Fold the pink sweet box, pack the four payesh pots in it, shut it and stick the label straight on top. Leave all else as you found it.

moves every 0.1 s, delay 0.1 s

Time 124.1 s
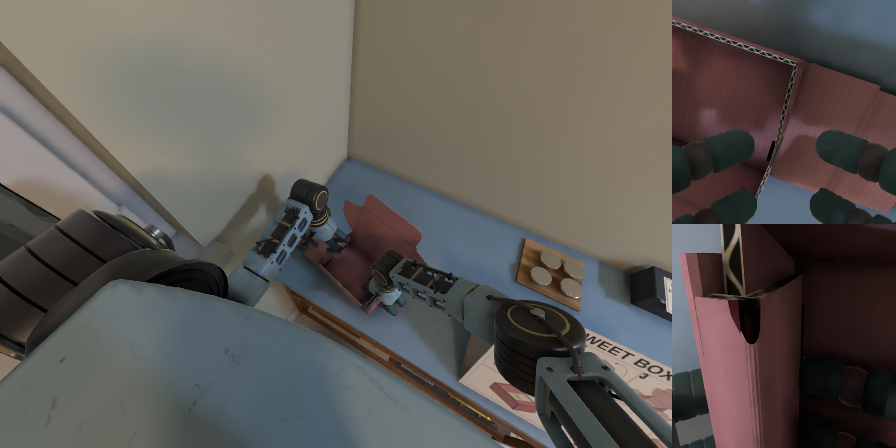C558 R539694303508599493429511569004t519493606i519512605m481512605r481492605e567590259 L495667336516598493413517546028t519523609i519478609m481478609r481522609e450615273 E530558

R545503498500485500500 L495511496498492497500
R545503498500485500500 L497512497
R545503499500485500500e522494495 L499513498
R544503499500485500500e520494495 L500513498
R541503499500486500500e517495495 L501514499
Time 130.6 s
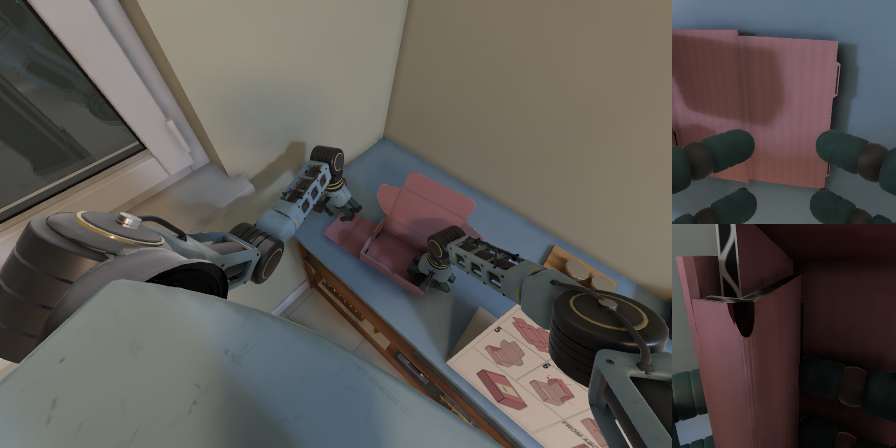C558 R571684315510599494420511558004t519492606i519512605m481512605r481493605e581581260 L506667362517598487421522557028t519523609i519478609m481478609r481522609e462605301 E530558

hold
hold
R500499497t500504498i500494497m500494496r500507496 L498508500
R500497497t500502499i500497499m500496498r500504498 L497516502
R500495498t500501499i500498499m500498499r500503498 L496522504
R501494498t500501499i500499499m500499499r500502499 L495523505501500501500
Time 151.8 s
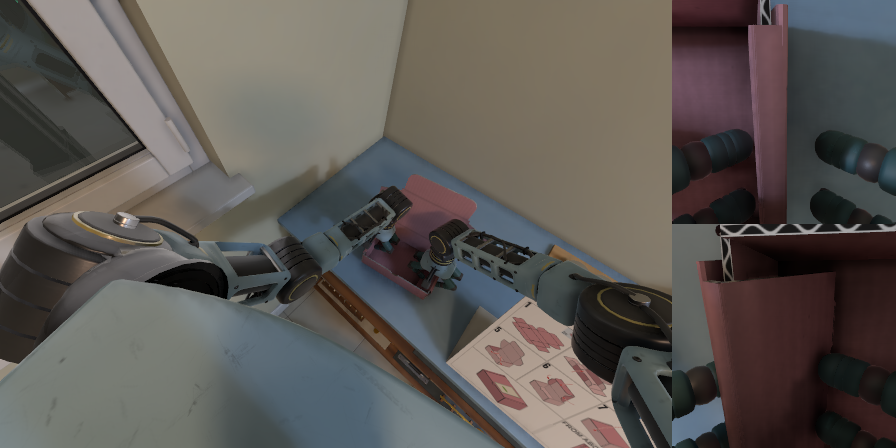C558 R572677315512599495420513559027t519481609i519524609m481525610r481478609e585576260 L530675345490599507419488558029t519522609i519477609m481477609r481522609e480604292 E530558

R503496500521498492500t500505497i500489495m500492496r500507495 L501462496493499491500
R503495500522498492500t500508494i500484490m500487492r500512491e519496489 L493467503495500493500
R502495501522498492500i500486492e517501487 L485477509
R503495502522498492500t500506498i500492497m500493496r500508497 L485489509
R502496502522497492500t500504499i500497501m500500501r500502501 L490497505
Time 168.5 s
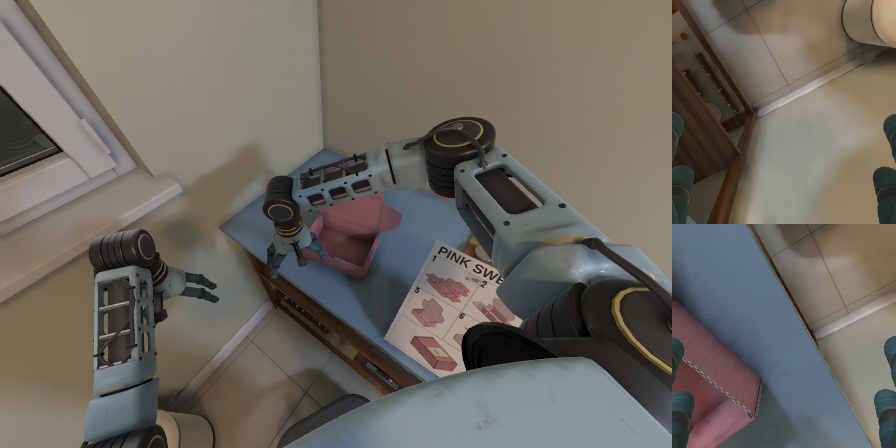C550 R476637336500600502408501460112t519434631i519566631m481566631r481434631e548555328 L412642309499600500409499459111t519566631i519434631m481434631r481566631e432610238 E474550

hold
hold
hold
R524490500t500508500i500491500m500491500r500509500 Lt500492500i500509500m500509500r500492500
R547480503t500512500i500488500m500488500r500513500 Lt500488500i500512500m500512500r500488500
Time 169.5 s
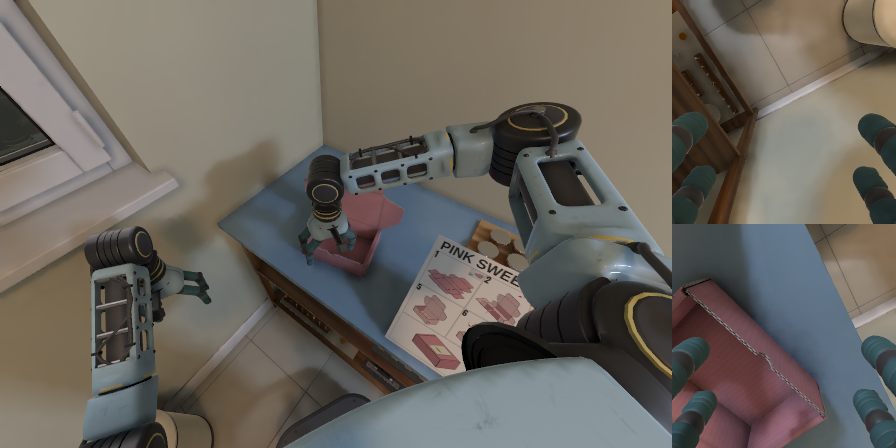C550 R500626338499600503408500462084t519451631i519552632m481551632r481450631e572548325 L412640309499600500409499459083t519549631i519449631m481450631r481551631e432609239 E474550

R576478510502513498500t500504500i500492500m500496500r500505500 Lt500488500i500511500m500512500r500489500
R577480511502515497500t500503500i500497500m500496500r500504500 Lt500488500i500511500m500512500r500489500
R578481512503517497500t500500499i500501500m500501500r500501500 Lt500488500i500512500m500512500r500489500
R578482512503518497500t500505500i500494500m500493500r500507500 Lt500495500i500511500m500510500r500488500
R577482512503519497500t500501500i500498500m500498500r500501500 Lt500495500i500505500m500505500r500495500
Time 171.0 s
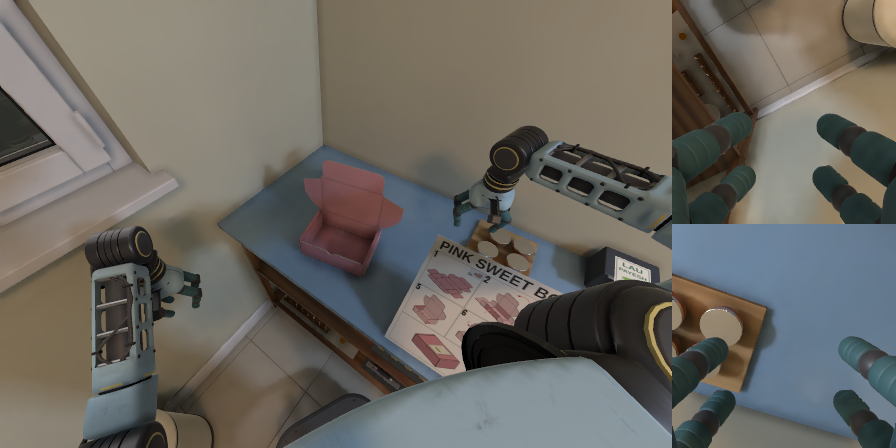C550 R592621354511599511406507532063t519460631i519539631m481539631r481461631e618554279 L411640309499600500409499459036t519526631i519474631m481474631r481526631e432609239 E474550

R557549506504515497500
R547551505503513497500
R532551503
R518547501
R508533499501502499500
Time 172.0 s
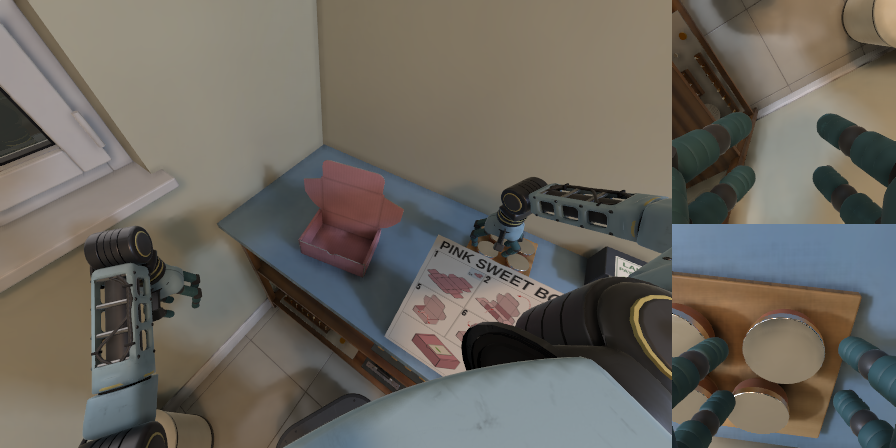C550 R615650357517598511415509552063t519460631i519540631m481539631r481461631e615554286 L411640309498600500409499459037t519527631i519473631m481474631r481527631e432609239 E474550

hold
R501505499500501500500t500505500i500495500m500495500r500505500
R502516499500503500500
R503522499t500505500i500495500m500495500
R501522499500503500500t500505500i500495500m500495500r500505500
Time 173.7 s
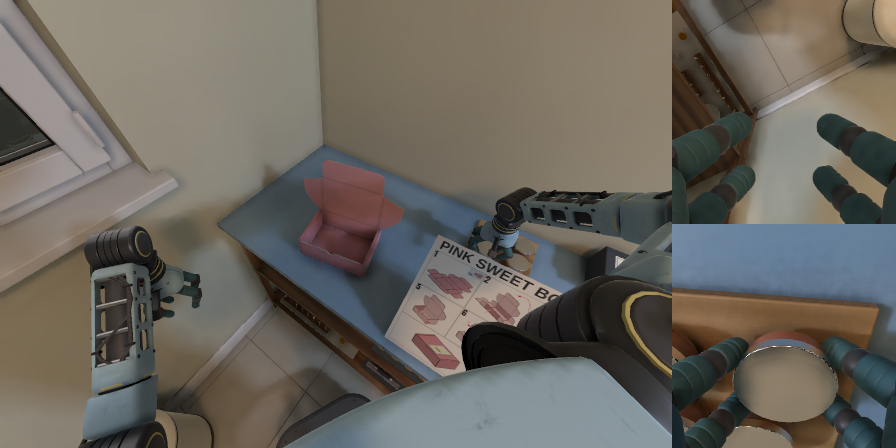C550 R616657357517598511417508555040t519473630i519529631m481528631r481473631e612554292 L411640309498600500409499459037t519527631i519473631m481474631r481527631e432609239 E474550

R484441497501499500500r500515496
R467439496
R452443495500498499500
R442448495500498499500
R437451495500497500500
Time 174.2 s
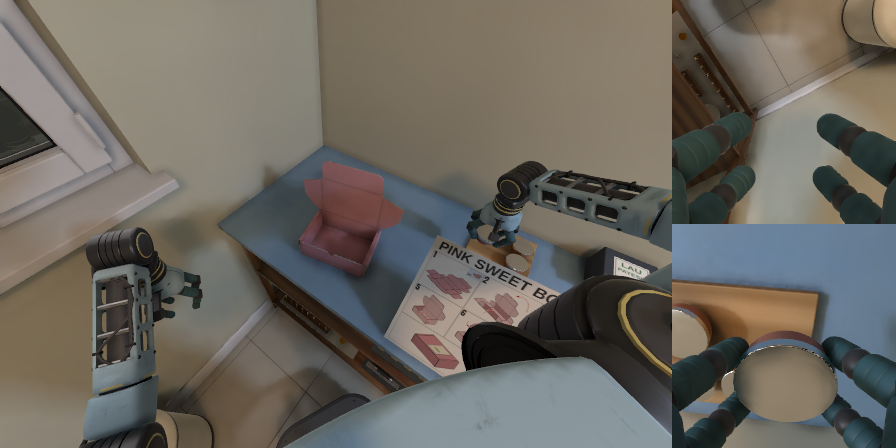C550 R605637356517598512416508554040t519473630i519529631m481528631r481473631e617552283 L411641310498600500409499459037t519527631i519473631m481474631r481527631e431609239 E474550

R435453495
R434454494500497500500
R433456493
R431460493499498500500
R428465493499498500500
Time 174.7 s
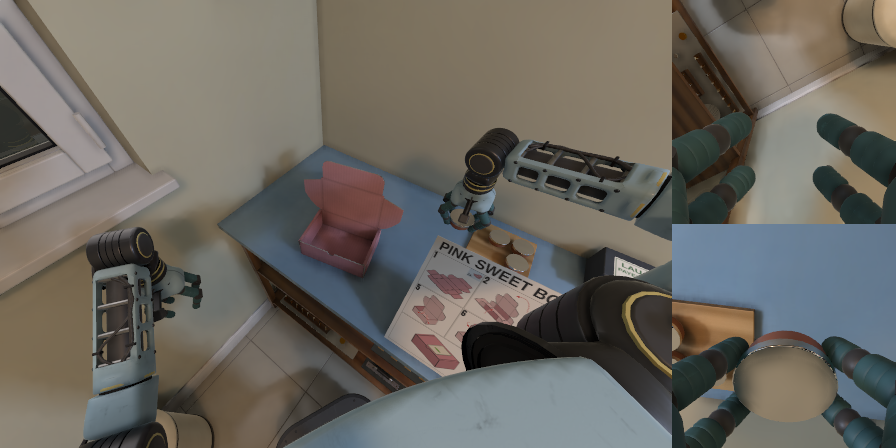C550 R579618354517598513415508551040t519473630i519529631m481528631r481473631e615551286 L411641309498600500409499459037t519527631i519473631m481474631r481527631e432609239 E474550

R425472493
R423478492500498501500
R422488494500498501500
R421498497500498501500
R426513504500498500500
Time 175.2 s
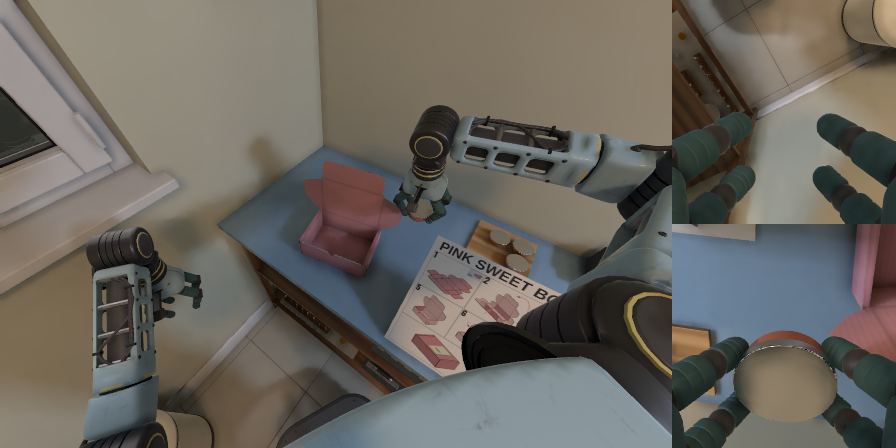C550 R549609353517598513413509549040t519473630i519529631m481528631r481473631e606549303 L411641309498600500409499459037t519527631i519473631m481474631r481527631e432609239 E474550

R434529514500497501500
R445544522500496501500e448511536
R455554528500496501500e448515530
R464558530501496501500e451517524
R470560530501496501500
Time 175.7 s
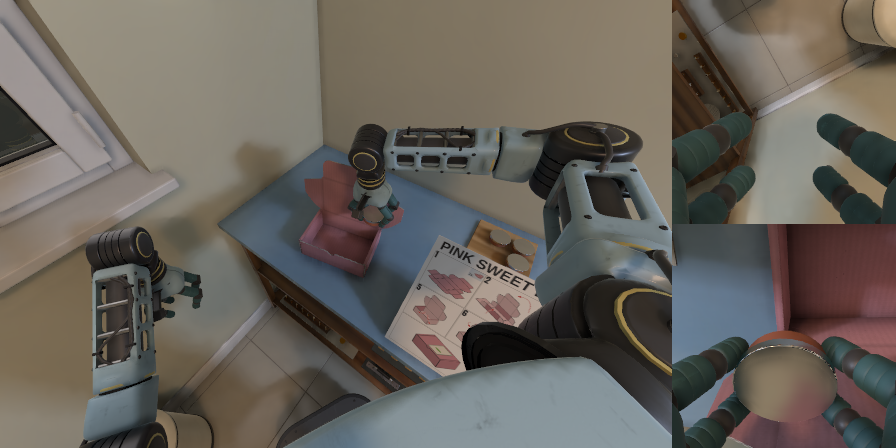C550 R525623360517598512412510546040t519473630i519529631m481528631r481473631e585551320 L412640309498600500409499459037t519527631i519473631m481474631r481527631e432609239 E474550

R479550523
R488532514
hold
R499504501
Rt499509498i501482495m501485496r501515496
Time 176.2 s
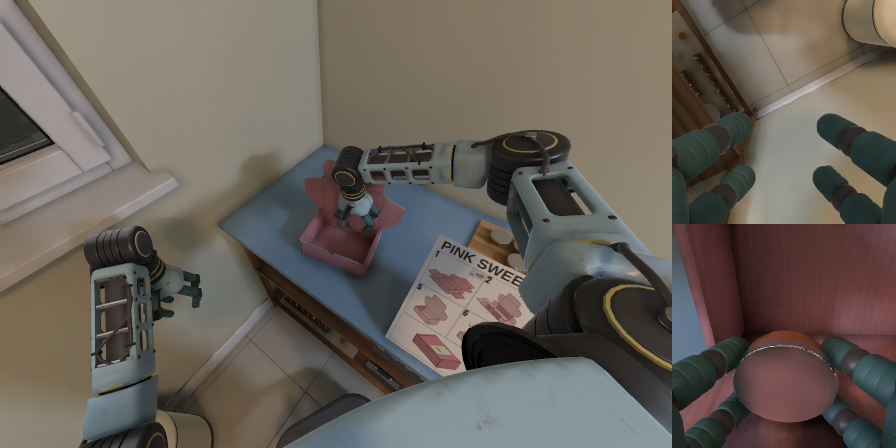C550 R518638368516598513410509543040t519473630i519529631m481528631r481473631e572557325 L412640309498600500409499459037t519527631i519473631m481474631r481527631e432609239 E474550

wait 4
R499498499
hold
hold
hold
R499517499
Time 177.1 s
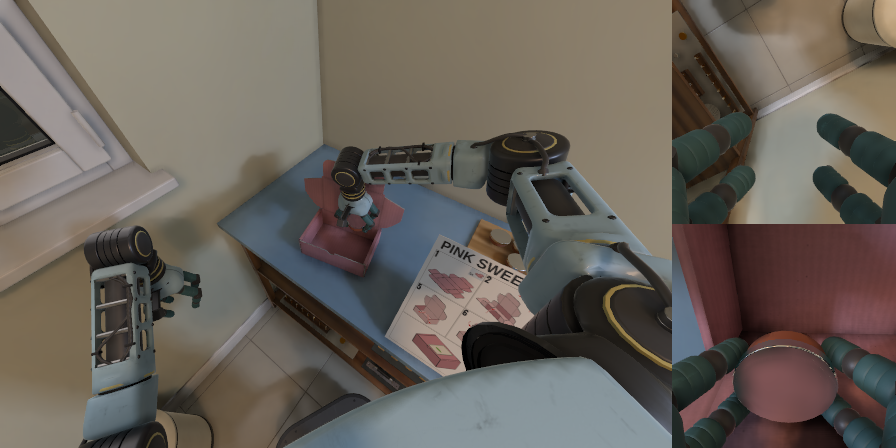C550 R518638368516598514410508543040t519472630i519529631m481528631r481473631e572558325 L412640309498600500409499459037t519527631i519473631m481474631r481527631e432609239 E474550

R499535499
R500547499
R500546499
R500539499
R500530498
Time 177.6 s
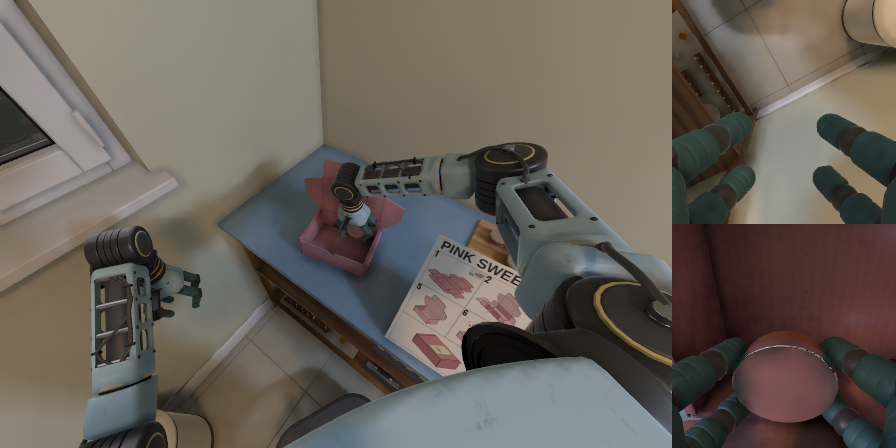C550 R518651368516598513410509543040t519472630i519529631m481528631r481473631e568563325 L412640309498600500409499459037t519527631i519473631m481474631r481527631e432609239 E474550

R500520498
R500513498
hold
hold
hold
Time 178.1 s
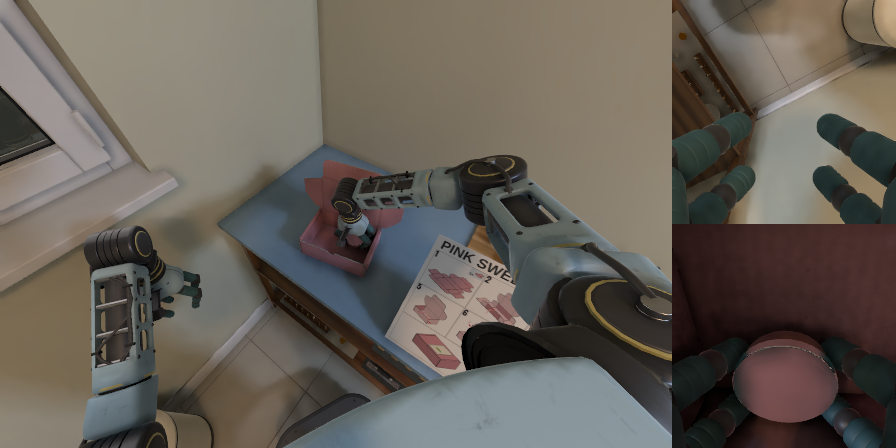C550 R517660368516598514410508543040t519472630i519529631m481528631r481473631e565568324 L412640309498600500409499459037t519527631i519473631m481474631r481527631e432609239 E474550

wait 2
Rt500507499i500487497m500488497r500511497
Rt500502499i500496499m500496499r500504499
R500498499t500499500i500501500m500501500r500499500
R500496499t500497500i500503500m500503500r500497500
R500493499t500495500i500505500m500505500r500495500
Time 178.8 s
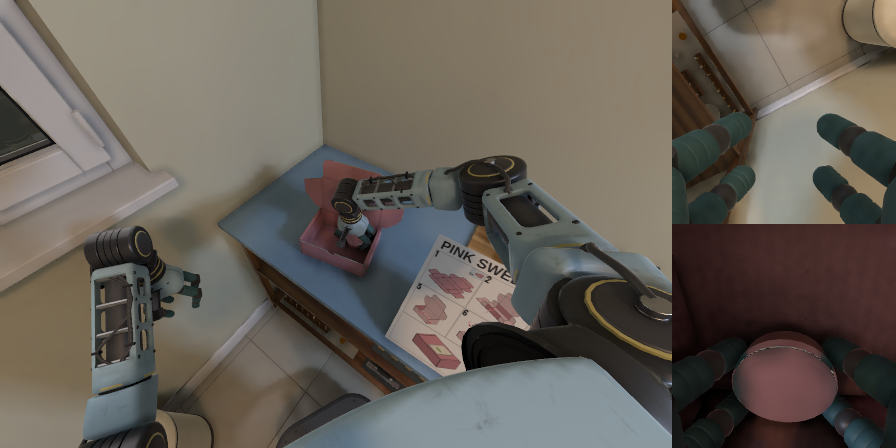C550 R517660368516598514410508543043t519471630i519530631m481529631r481471631e565568325 L412640309498600500409499459037t519527631i519473631m481474631r481527631e432609239 E474550

R500487499t500487500i500513500m500513500r500487500e502492501
R500474498t500486500m500514500e506486502
R501460498t500492500i500507500m500509500r500492500e511481502
R503445496t500498500m500503500e518475501
R507435493t500502500e523472499
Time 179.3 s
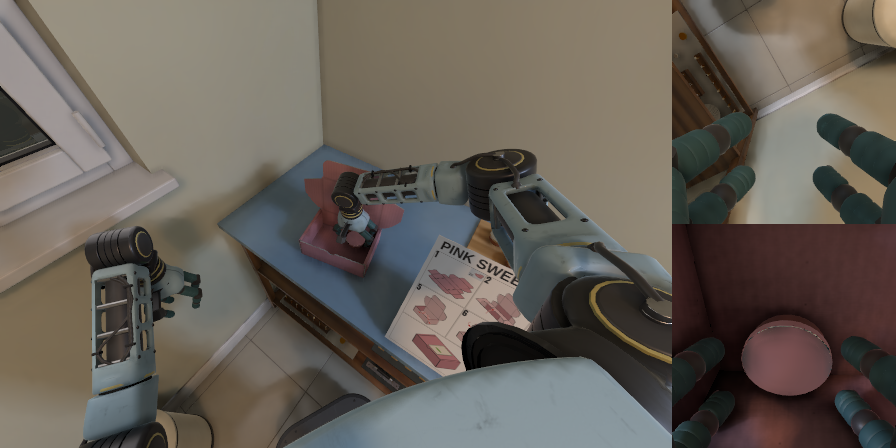C550 R517655368516598514410508543067t519458631i519541631m481541631r481460631e568564325 L412640309499600500409499459037t519527631i519473631m481474631r481527631e432609239 E474550

R517432485m500499500e535469493
R527433477
R535436471
R540439468
R547444469500501500500
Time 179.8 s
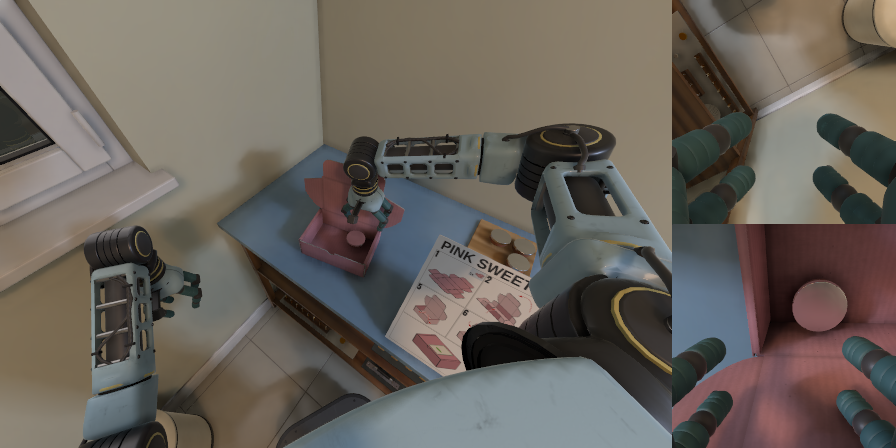C550 R525626362515598515410507543067t519459631i519542631m481542631r481459631e583552321 L412640309499600500409499459037t519527631i519473631m481474631r481527631e432609239 E474550

R553451473500503501500
R562464479501504502500
R570478486502505503500
R575493490502505504500
R577504493502505504500
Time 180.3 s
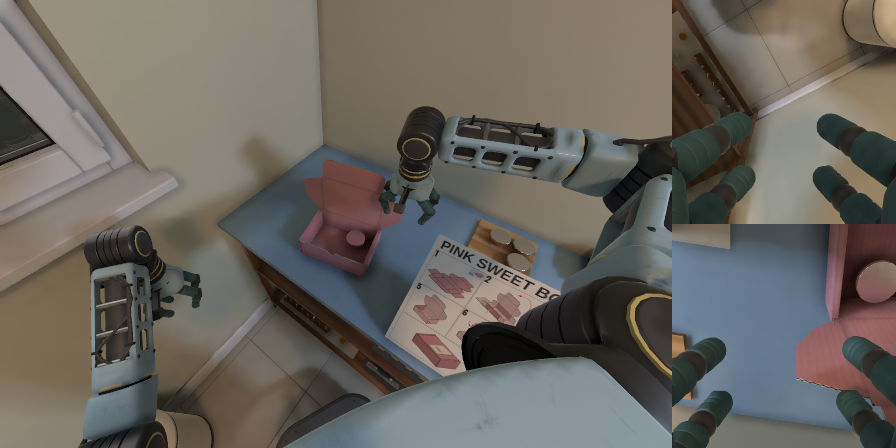C550 R544609353513598516411505545067t519459631i519542631m481541631r481459631e605549304 L412640309499600500409499459037t519527631i519473631m481474631r481527631e432609239 E474550

R577514493502505503500
R575520493501504502500
R574525492501504501500
R573527492501504501500e512503454
R573528492502503501500e509504458
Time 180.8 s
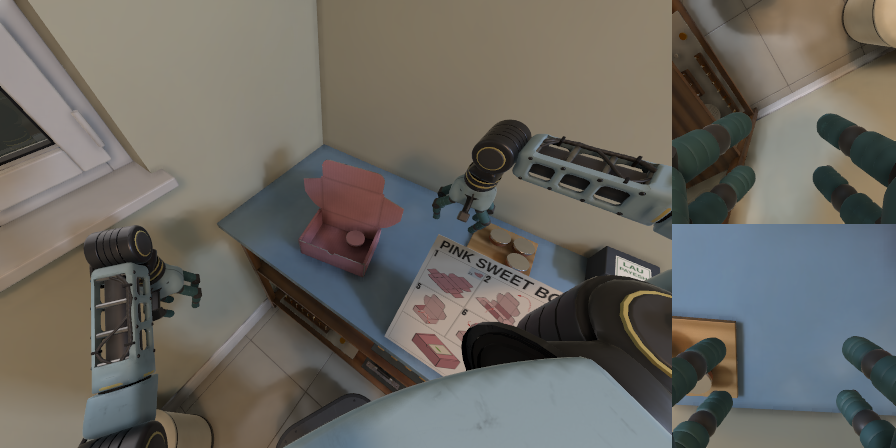C550 R578614351508598517414498551067t519459631i519542631m481541631r481459631e618550280 L411640309499600500409499459037t519527631i519473631m481474631r481527631e432609240 E474550

R572529491502503502500e506504464
R572529491502503502500e504501471
R572530491502503502500e502501478
R572529492502503501500e501503485
R571530492501503501500e500505493
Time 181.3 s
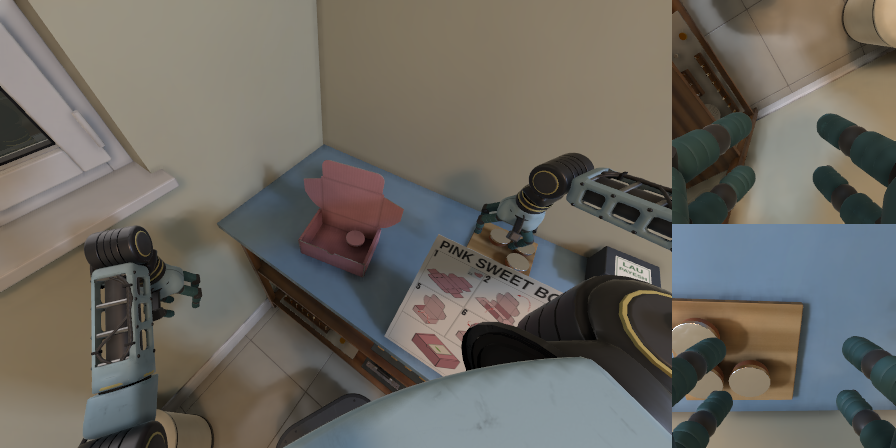C550 R607626348505598519417494555067t519459631i519542631m481541631r481459631e620552265 L411640310499600500409499459037t519527631i519473631m481474631r481527631e432609240 E474550

R564533493501503501500e499507500
R553537494
R535542496501501500500
R519543497
R507531499
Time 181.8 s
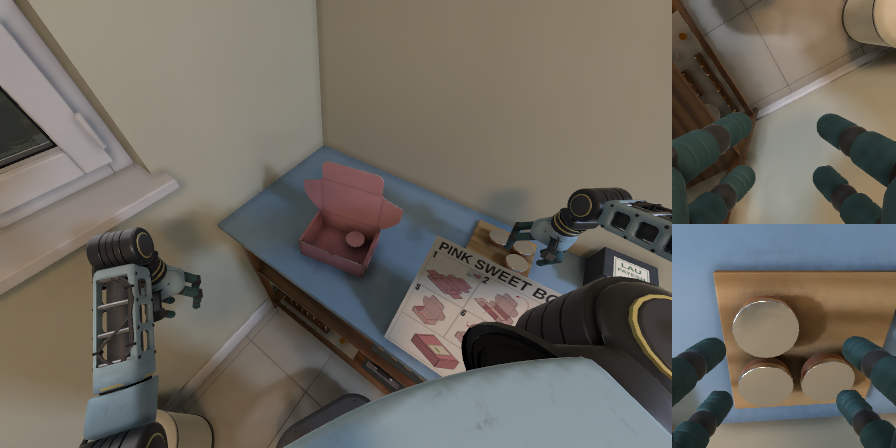C550 R632642345504598520419491558067t519459631i519542631m481541631r481459631e620555266 L411641310498600500409499459037t519527631i519473631m481474631r481527631e431609239 E474550

hold
hold
hold
hold
hold
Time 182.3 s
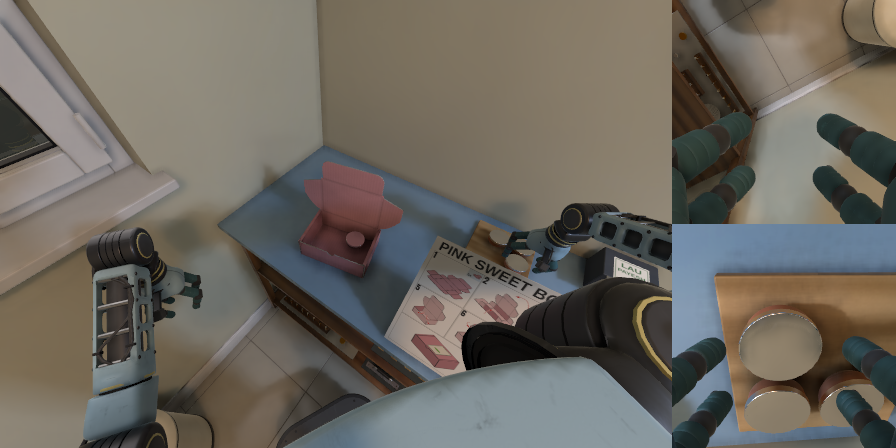C550 R634650345504598520419492558067t519459631i519542631m481541631r481459631e620556270 L411641309498600500409499459037t519527631i519473631m481474631r481527631e432609239 E474550

R499511499t500506500i500495500m500495500r500505500
R499522499501501500500
R499525499i500495500m500495500r500505500
R499520499t500505500i500495500m500495500r500505500e497499517
R499511499500500500500t500505500i500495500m500495500r500505500
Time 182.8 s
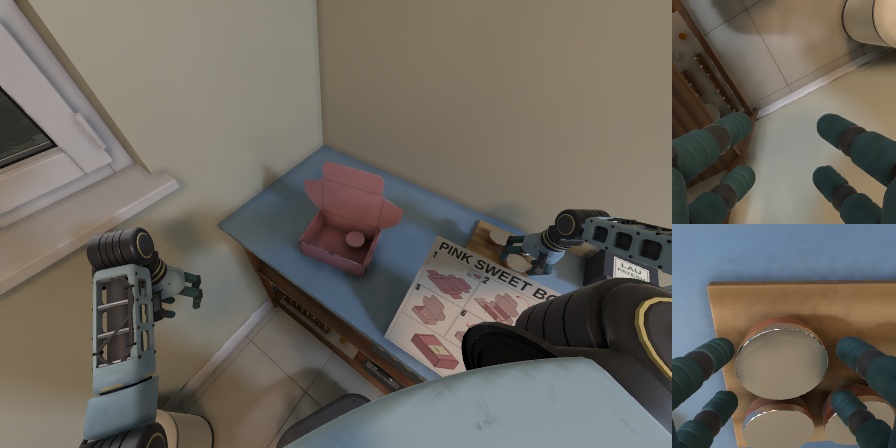C550 R634656345504598521419491558057t519464631i519538631m481537631r481463631e619557273 L411641310498600500409499459037t519527631i519473631m481474631r481527631e432609239 E474550

R500505498t500505500i500495500m500495500r500505500
Rt500505500i500495500m500495500r500505500
Rt500505500i500495500m500495500r500505500
Rt500505500i500495500m500495500r500505500
Rt500499500i500499500m500501500r500505500
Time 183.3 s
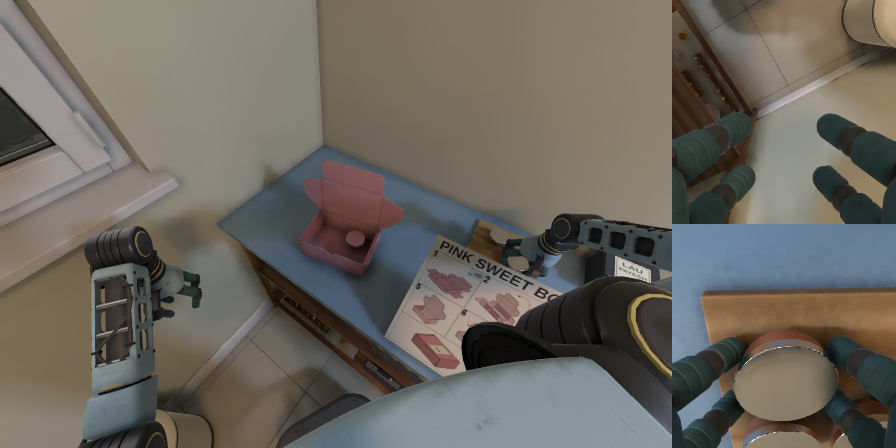C550 R634658345504598521419491558045t519471631i519532631m481531631r481469631e618556276 L411640309498600500409499459037t519527631i519473631m481474631r481527631e432609239 E474550

Rm500501500r500505500
R499498499t500502500i500497500m500497500r500502500
R499495499t500507499i500490498m500490498r500508498
R498488499t500511498i500484497m500483497r500514496
R495468499t500512497i500482495m500482495r500517495
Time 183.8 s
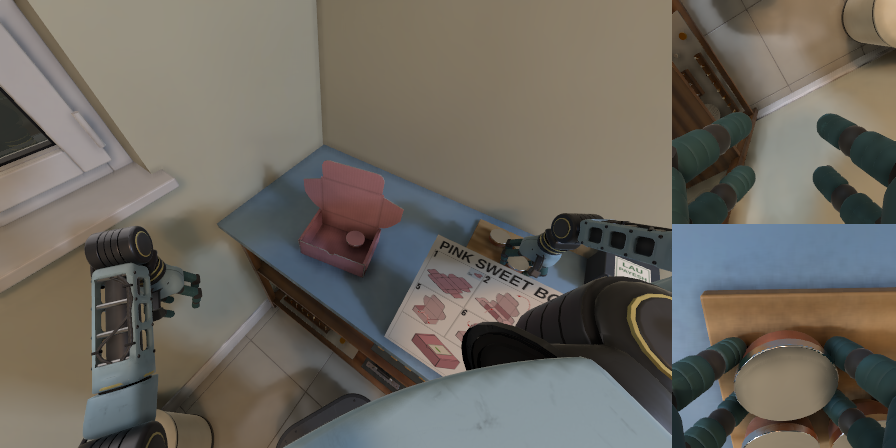C550 R634658345504598520419491558043t519471631i519531631m481531631r481472631e618555276 L411640309498600500409499459037t519527631i519473631m481474631r481527631e431609239 E474550

R489448500m500483496
R473440502501499500500i500483496m500484496
R455444505500498500500
R441452508500497500500i500484496e501495492
R433457510500496500500
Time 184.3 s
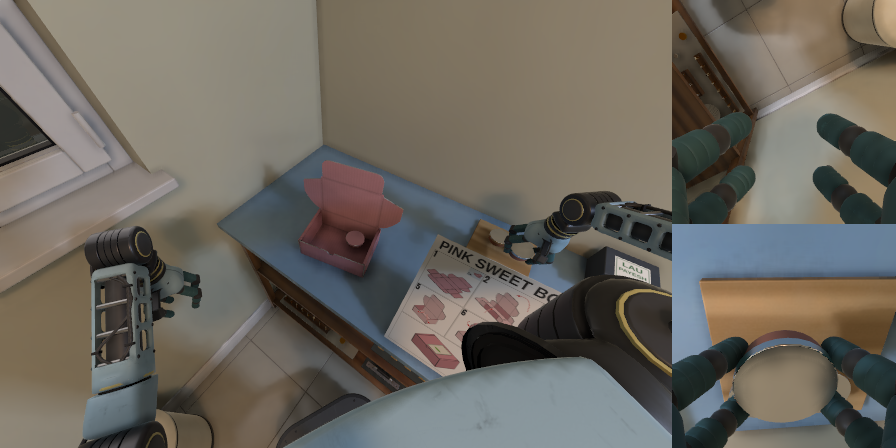C550 R626641346504598521419491557040t519472631i519529631m481529631r481474631e620552267 L411640310498600500409499459037t519527631i519473631m481474631r481527631e431609240 E474550

R430460510500496500500
R429460509500497500500
R428461509500497500500
R428461509500496500500
R427463508500496501500e494502530
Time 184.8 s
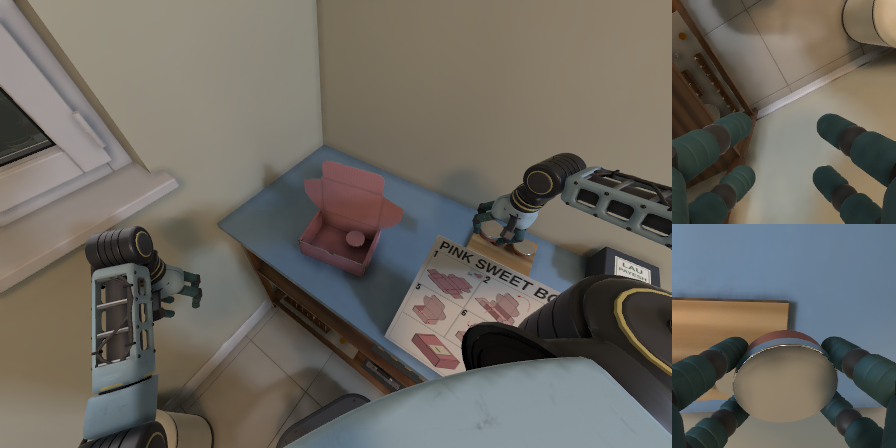C550 R599624351504598521416492554040t519472631i519529631m481529631r481474631e620550269 L411640310498600500409499459037t519527631i519473631m481474631r481527631e432609239 E474550

R427465505500496501500e492503534
R425471500500496501500
R424477493500495500500
R422486488500494500500
R422494487500494500500
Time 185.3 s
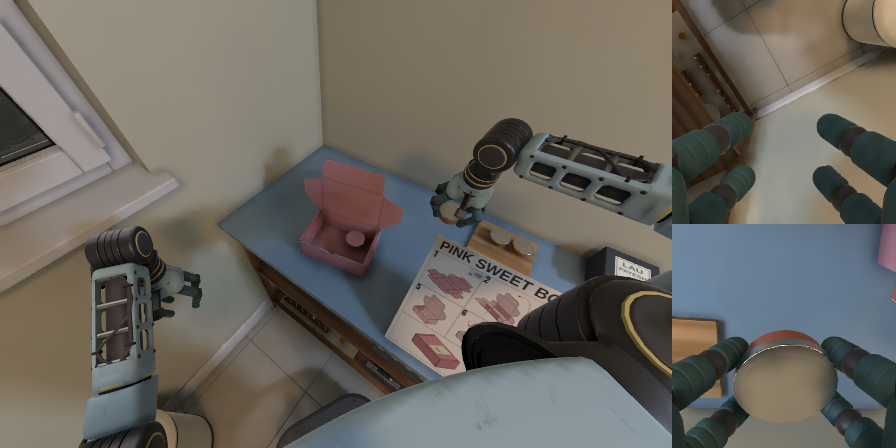C550 R569611353503598521413492549040t519472631i519529631m481529631r481474631e617550283 L411640309498600500409499459037t519527631i519473631m481474631r481527631e432609239 E474550

R423505493500494501500
R425514502500495501500
R429523514
R433529525500498501500e448504555
R437534532500498501500e442506550
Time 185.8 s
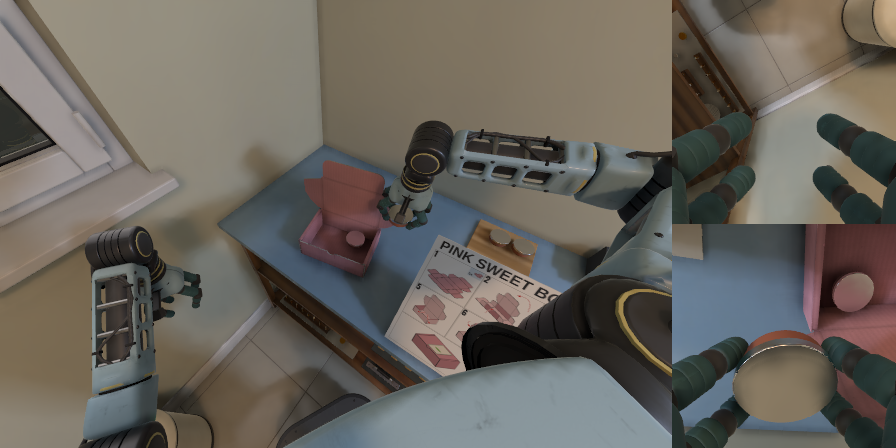C550 R538614353502598521410492542040t519472631i519529631m481529631r481474631e604550305 L411640309498600500409499459037t519527631i519473631m481474631r481527631e432609239 E474550

R439535537
R440536538
R441536539502499501500
R445538536
R452537532
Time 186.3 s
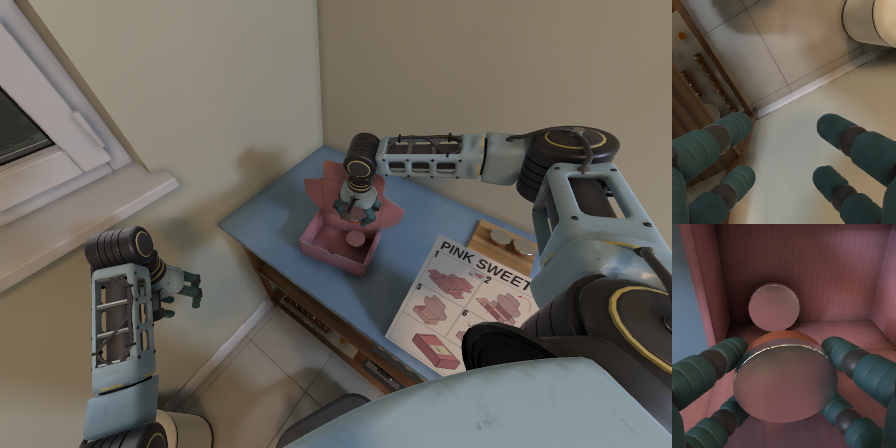C550 R513628367501598520409493541040t519472631i519529631m481529631r481474631e579555323 L412640309498600500409499459037t519527631i519473631m481474631r481527631e432609239 E474550

R468527521501499501500
R483514511
hold
L501499498
hold
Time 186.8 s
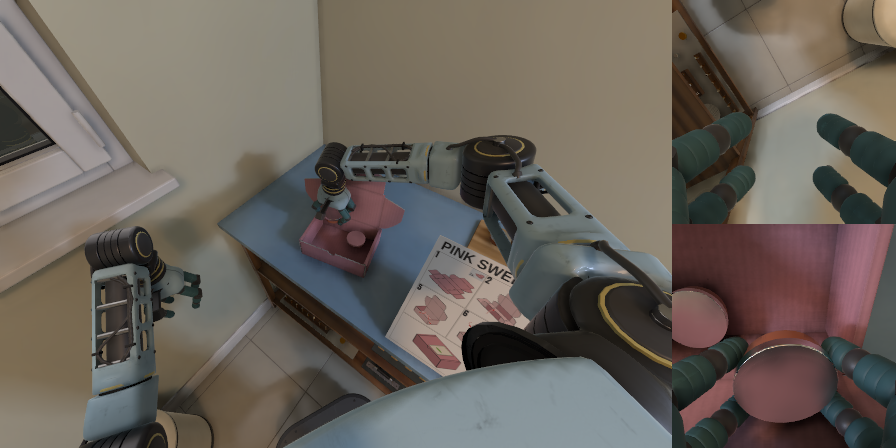C550 R500638376500598520409492540040t519472631i519529631m481529631r481474631e563560326 L412640309498600500409499459037t519527631i519473631m481474631r481527631e433609239 E474550

hold
hold
R501518499
R503536499e489514499
R503547498
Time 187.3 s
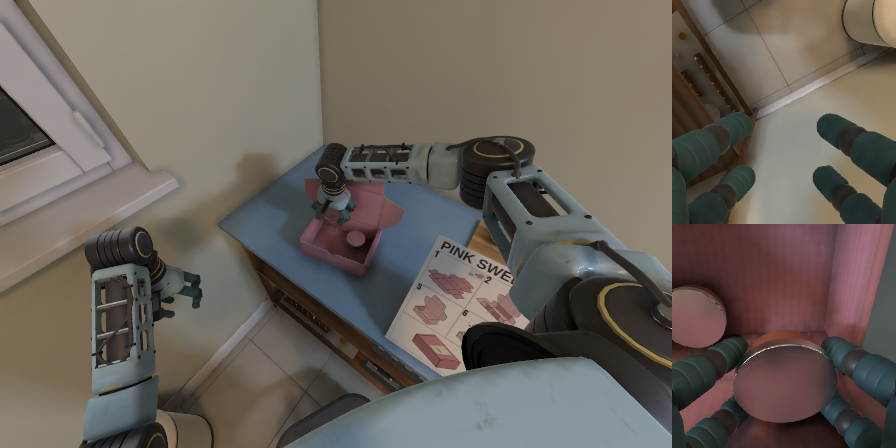C550 R500639376500598521409491540040t519472631i519529631m481529631r481474631e563561327 L412640309499600500409499459037t519527631i519473631m481474631r481527631e432609239 E474550

R502546499501500500500
R501538498
R500529498
R500520498
R500512499
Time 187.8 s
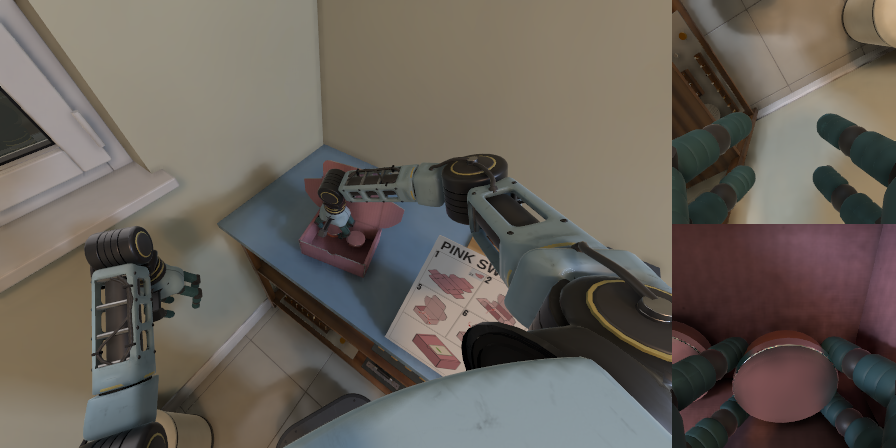C550 R501657376500598521409492540040t519472631i519529631m481529631r481474631e558569325 L412640309498600500409499459037t519527631i519473631m481474631r481527631e432609239 E474550

R500506499
R500502499i501483496m501484496r501514496
hold
hold
Rt500505499i500492498m500492498r500507498
R500499499t500499500i500500499m500499500r500501500
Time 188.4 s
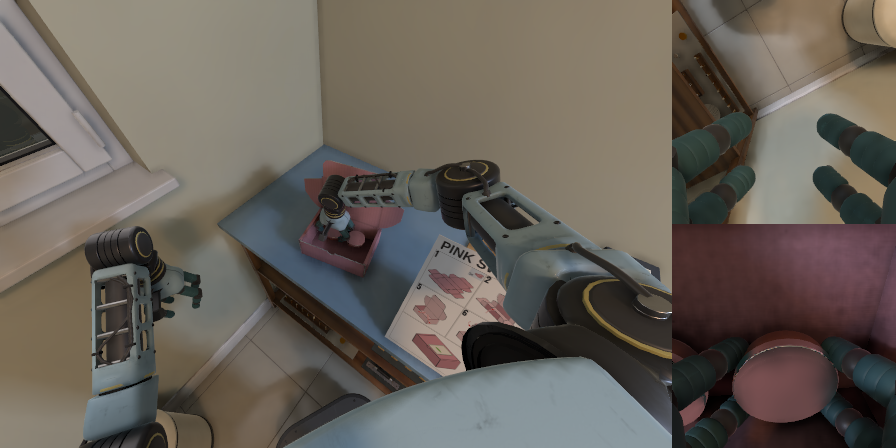C550 R501660376500598521409491540040t519473631i519529631m481529631r481474631e556570325 L412640309498600500409499459037t519527631i519473631m481474631r481527631e432609239 E474550

R500498499t500498500i500502500m500502500r500498500
R500497499t500496500i500504500m500504500r500496500
R501493499t500489500i500510500m500510500r500488500
R501487499t500486500i500513500m500513500r500484500
R500474498t499490500i500508500m500508500r500488500
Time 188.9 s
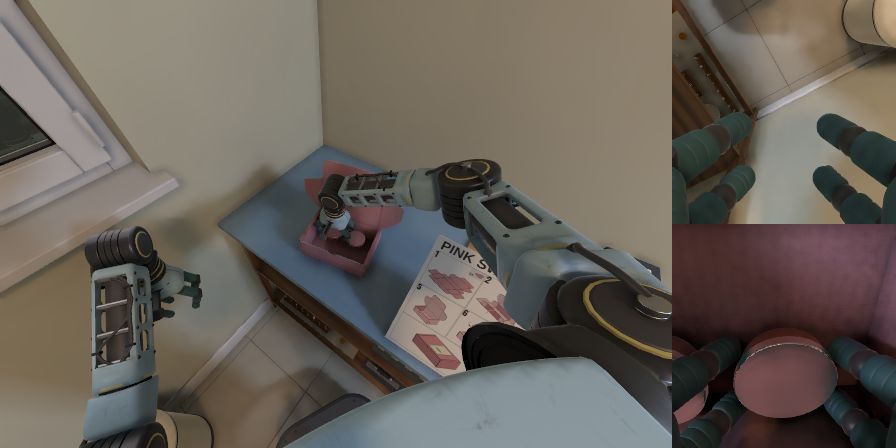C550 R501659376500598521409491540054t519465631i519536631m481535631r481467631e557570325 L412640309499600500409499459037t519527631i519473631m481474631r481527631e432609239 E474550

R500460498t499496500r500494500
R504445495r500499500e520472504
R508434491e526467503
R520432480
R531435470
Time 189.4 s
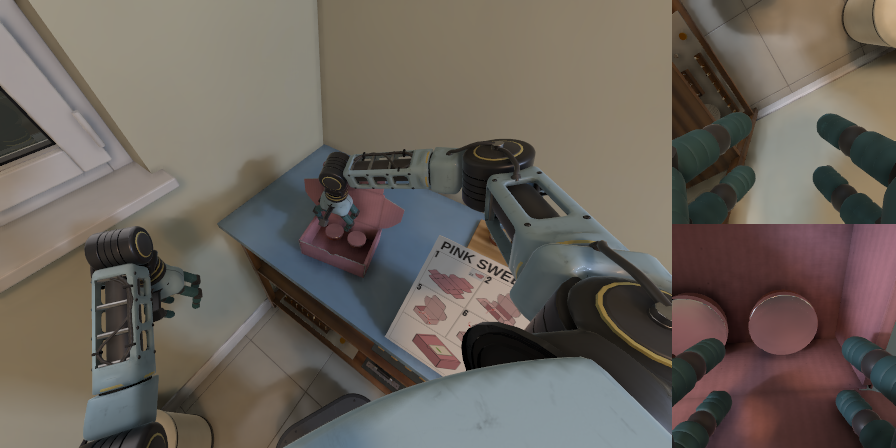C550 R503640375500598522409491540067t518458631i519542631m481541631r481458631e564562326 L412640309499600500409499459037t519527631i519473631m481474631r481527631e432609239 E474550

R539439463
R543442460
R547446460499503499500
R552450462499507499500
R559456468498515500500
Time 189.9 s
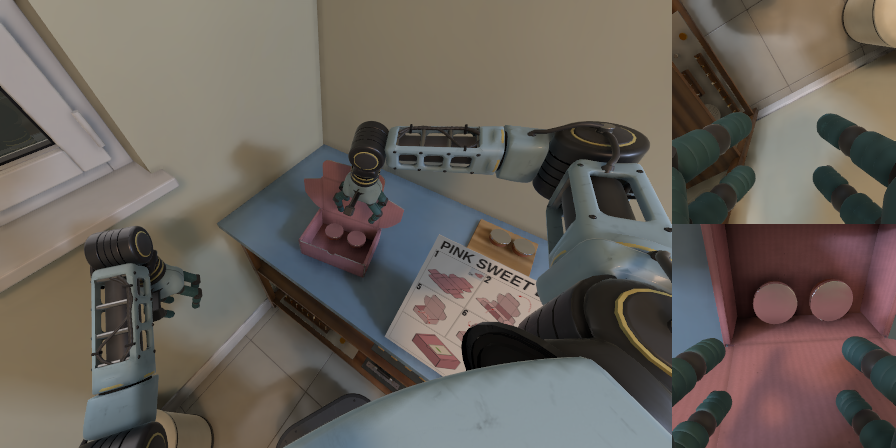C550 R519616361500597522409490541067t518458631i519542631m481541631r481458631e586551320 L412640309499600500409499459037t519527631i519473631m481474631r481527631e432609239 E474550

R566464474498522501500
R572472481498529501500
R576480486498534501500
R578487491498537501500
R580494495498539501500
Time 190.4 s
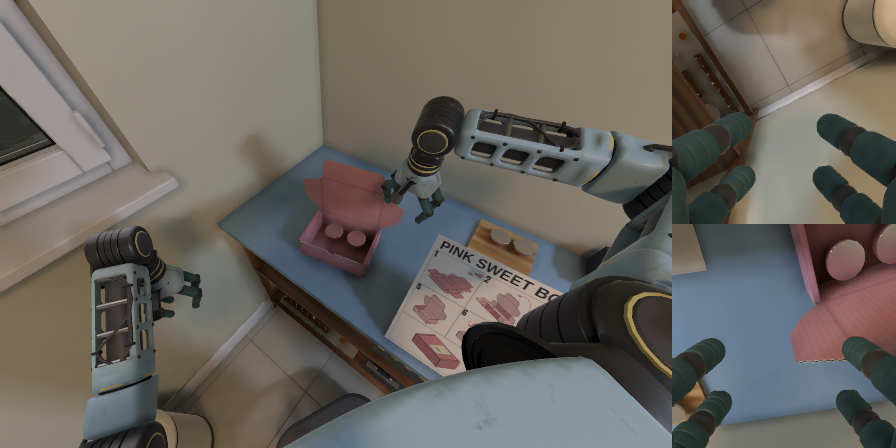C550 R546603352505598520429489570067t518458631i519542631m481541631r481458631e607549302 L412640309499600500409499459037t519527631i519473631m481474631r481527631e432609239 E474550

R581501498499538501500
R580507500499536501500e519505459 Le500499501
R579515502499532501500e514506464
R578522503499528501500
R576529505499524500500
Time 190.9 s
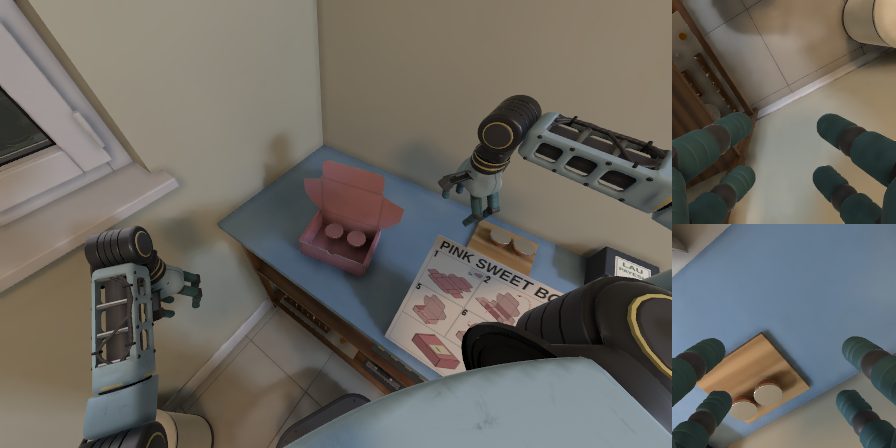C550 R576604352510598515467489594067t518458631i519542631m481541631r481458631e617550283 L411640309499600500409499459037t519527631i519473631m481474631r481527631e432609239 E474550

R575533505499521500500
R574536506500520500500
R574537506500519500500
R574537507500519500500e498503504
R574537507500518499500e497504510
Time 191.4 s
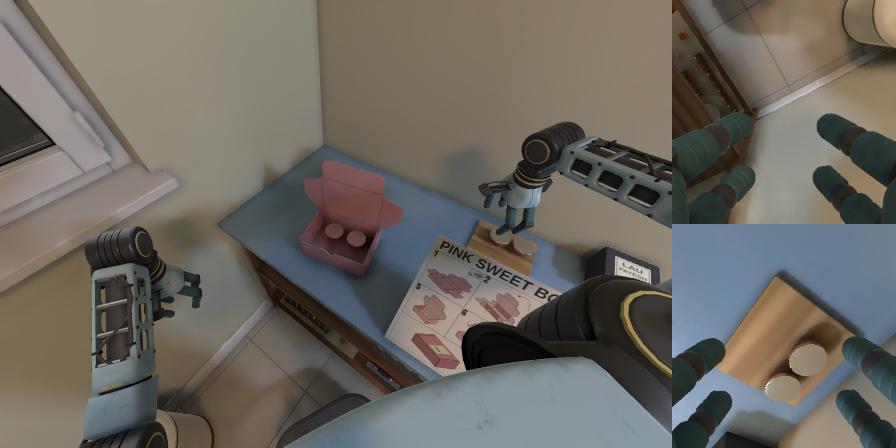C550 R606618355512599509498491600067t518458631i519542631m481541631r481458631e619551276 L411640309499600500409499459037t519527631i519473631m481474631r481527631e432609239 E474550

R574537507500518499500
R572538506500518499500
R565540505501516500500
R556543504501514499500
R539544503
